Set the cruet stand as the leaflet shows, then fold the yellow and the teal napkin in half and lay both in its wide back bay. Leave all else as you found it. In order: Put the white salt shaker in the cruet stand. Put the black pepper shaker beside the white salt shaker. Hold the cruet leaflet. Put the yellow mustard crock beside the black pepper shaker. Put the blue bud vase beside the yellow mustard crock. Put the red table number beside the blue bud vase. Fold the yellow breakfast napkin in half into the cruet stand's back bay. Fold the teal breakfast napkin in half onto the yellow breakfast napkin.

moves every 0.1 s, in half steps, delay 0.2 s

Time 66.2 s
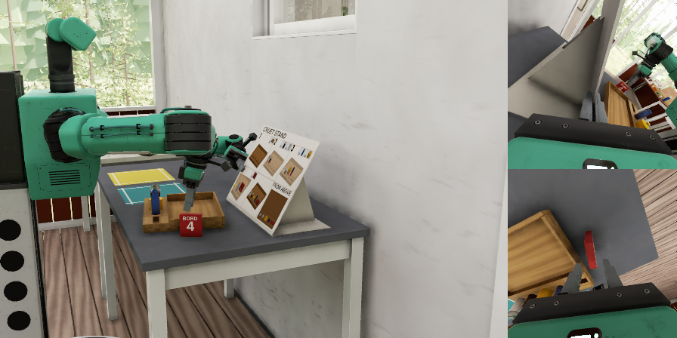C512 R451613634479598501496500400041e464542543 L492605731519526405419450470003e389590796

hold
hold
hold
hold
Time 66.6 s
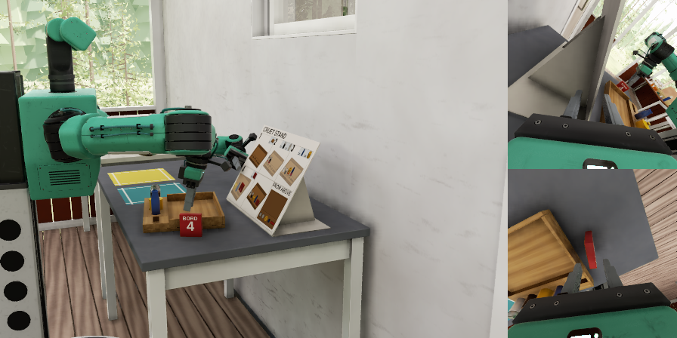C512 R451613634479598501496500400041e464542543 L492605731519527406419449469040e389590796

R500516500500504500500
R500536500500508500500
R498548500500508500500 L500498498
R498552500e507520508
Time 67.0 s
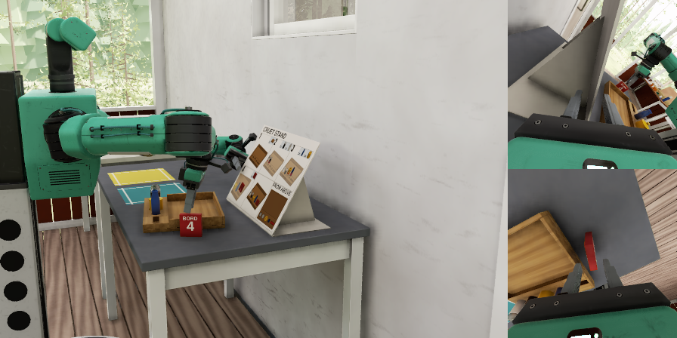C512 R451615635479598501494500400041e464542543 L492605731519526405419449470040e389590796

R498544500
R498530500
R498514500
hold
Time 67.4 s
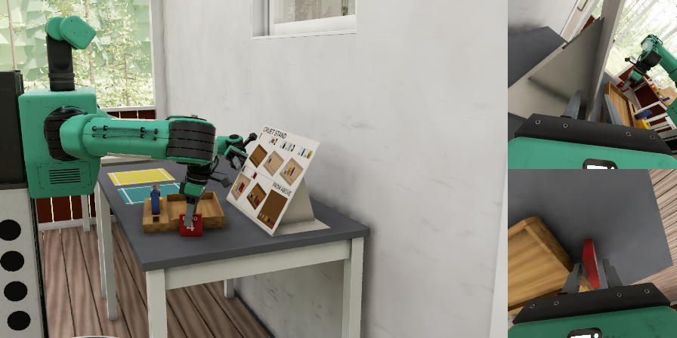C512 R451625635479598501491499400041e465547545 L492605731519526405419449470040e389589796

hold
hold
R498498498500502500460
hold
hold
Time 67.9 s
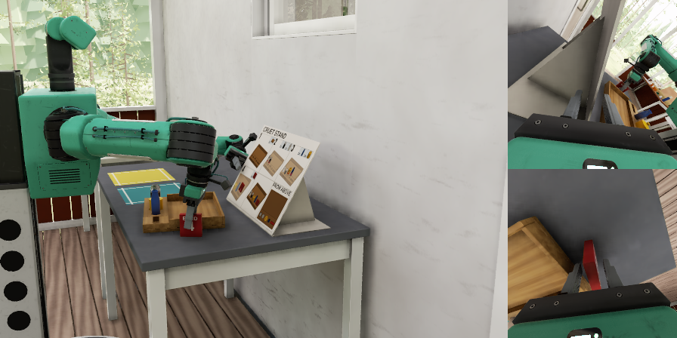C512 R451626635479598501491500400041e465548545 L492605731519526405419449470040e389589796

hold
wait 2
R498484500 L493494517
R498466500500498498500 L489488537
R496458502500492498500 L483482560
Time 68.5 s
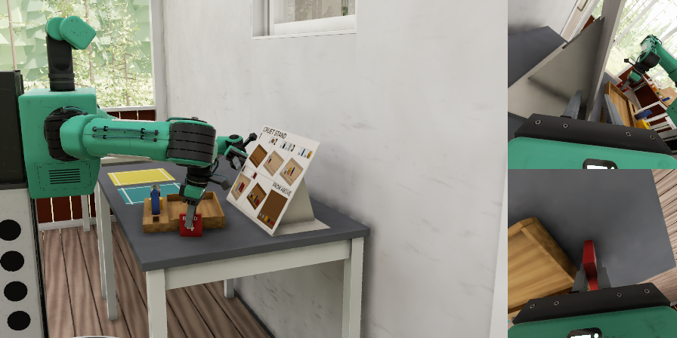C512 R451626635479598502490500400016e465548544 L492605731519526405419449470040e389589796

R492460503500486500500 L474478574502500500500
R490468503500478498500 L461480569508502499500
R490472503500468498500 L450488554516504501500
R488476505502464498500e507480517 L437494541526506500500
